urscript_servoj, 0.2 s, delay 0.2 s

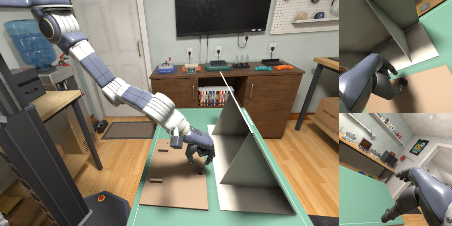R joints 60 96 -135 128 -23 -74 127, 485 -237 250, 64 -4 -77, 76 -6 64, 96, tips 15 -12 123, 21 106 124, 4 106 125, -13 107 122, -28 104 102. L joints 5 39 -34 60 -11 -74 62, 629 152 54, 0 0 -100, -83 -55 0, 16, tips 15 -25 124, 15 -69 125, 6 -43 74, -10 -40 66, -21 -39 60. Torso joints 689. Base. Camera 734 -234 471, -40 77 -49, 90 43 -7
servoj([1.0387, 1.6797, -2.3614, 2.2361, -0.3984, -1.2900, 2.2139]) # right
rq_move(0) # right
set_thumb([0.015, -0.012, 0.123]) # right
set_index([0.021, 0.106, 0.124]) # right
set_middle([0.004, 0.106, 0.125]) # right
set_ring([-0.013, 0.107, 0.122]) # right
set_little([-0.028, 0.104, 0.102]) # right
servoj([0.0788, 0.6831, -0.5995, 1.0422, -0.1927, -1.2932, 1.0795]) # left
rq_move(212) # left
set_thumb([0.015, -0.025, 0.124]) # left
set_index([0.015, -0.069, 0.125]) # left
set_middle([0.006, -0.043, 0.074]) # left
set_ring([-0.010, -0.040, 0.066]) # left
set_little([-0.021, -0.039, 0.060]) # left
set_torso([0.689])
set_base([0.000, 0.000, 0.0000])

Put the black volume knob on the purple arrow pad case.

servoj([0.0693, 0.6671, -0.6014, 0.9786, -0.2090, -1.2250, 1.1102]) # left
set_index([0.015, -0.068, 0.125]) # left
set_middle([0.006, -0.044, 0.073]) # left
set_base([0.000, 0.000, 0.0001])
